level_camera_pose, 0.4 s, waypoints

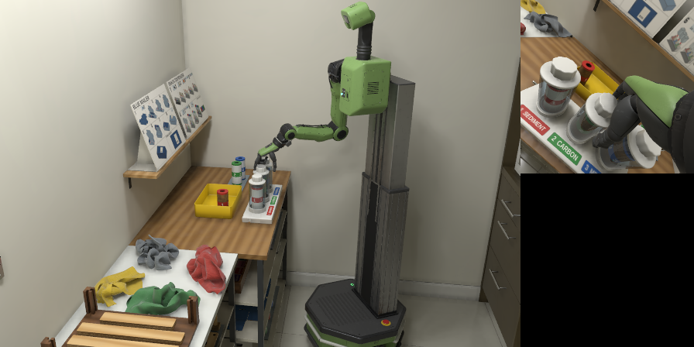R 17 946 2464, -7 100 -1, -100 -7 -5, 55, tips 15 -1 124, 11 96 125, 7 43 74, -10 40 66. Base. Camera 1141, 0 37 93, 100 1 0
R504736866493600499400493495055t500500500i500500500m500500500r500500500 B500500500

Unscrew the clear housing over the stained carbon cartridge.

R509738860492600503402493480043i504496501r500500499 B500500501
